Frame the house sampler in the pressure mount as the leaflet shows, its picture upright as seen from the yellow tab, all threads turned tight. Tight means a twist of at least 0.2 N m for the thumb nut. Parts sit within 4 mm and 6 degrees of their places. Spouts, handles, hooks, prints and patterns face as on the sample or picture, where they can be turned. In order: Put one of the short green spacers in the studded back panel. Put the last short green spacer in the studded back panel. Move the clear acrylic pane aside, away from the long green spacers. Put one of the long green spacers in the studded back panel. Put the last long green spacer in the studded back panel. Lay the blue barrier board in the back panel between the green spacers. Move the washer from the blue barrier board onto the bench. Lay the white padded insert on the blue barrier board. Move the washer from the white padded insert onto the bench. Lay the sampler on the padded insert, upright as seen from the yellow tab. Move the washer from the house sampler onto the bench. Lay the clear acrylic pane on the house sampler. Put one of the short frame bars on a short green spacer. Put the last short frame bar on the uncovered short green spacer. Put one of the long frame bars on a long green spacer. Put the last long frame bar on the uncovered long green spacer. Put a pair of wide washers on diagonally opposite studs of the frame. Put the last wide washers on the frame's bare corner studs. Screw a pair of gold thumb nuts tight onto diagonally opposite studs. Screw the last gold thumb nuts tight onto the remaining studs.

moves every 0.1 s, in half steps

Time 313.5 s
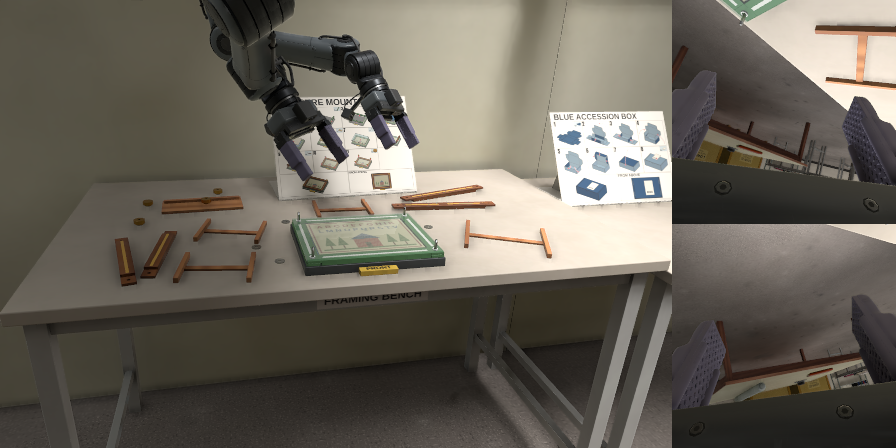C522 R497567490557575466564486576094e472495425 L538568545543575450563514576094e433514596

R497506486503500506500 L413520469511508506500
R496508480505500507500 L405522469511510506462
R496508476506498511500 L402522467511510506500
R497510470506498513500 L404522467513510506500
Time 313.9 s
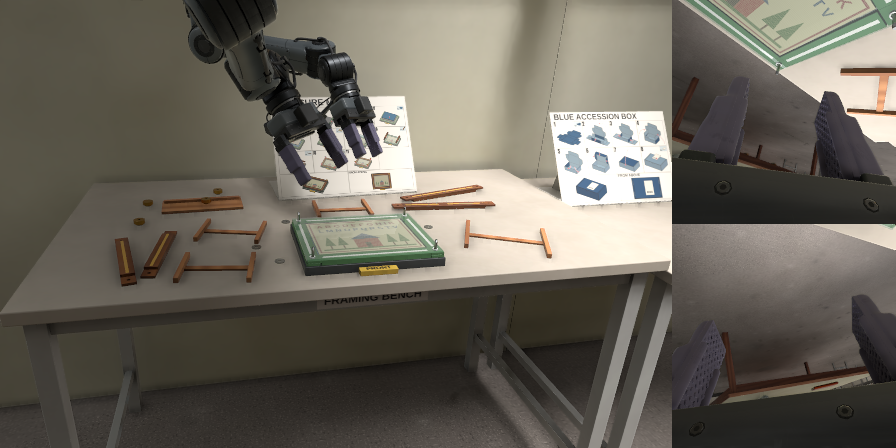C522 R496569486552579469564488576094e466496419 L517573538537581454567511573048e420515597

R496512468508498513500 L404522467514510508500
R496512468508500513500 L402520467512508508500
R496510468508500513500 L402520467511508506500
R496512468508498513500 L403522469513510506500
